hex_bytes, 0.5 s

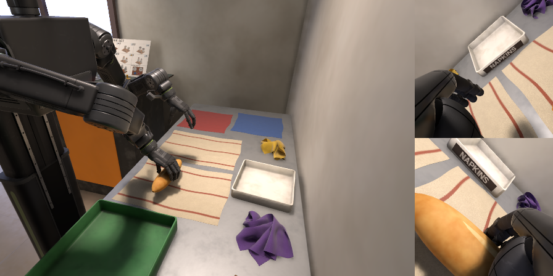R -130 535 694, 8 100 -3, 97 -9 -25, 48, tips 12 7 105, 18 67 105, 3 67 105, -11 66 102, -23 65 92. L -99 405 860, 0 100 0, -97 0 26, 81, tips 13 10 103, 18 -89 104, 3 -90 105, -11 -90 102, -24 -88 86. Base. Camera 1383, 1 48 88, 100 -3 0

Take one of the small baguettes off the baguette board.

7D380C8E07F281677A96A80D7FE7FF7F48087FD800800800800800800800800800800800800800800800000800800800800800800800800800800800800800800800800800800
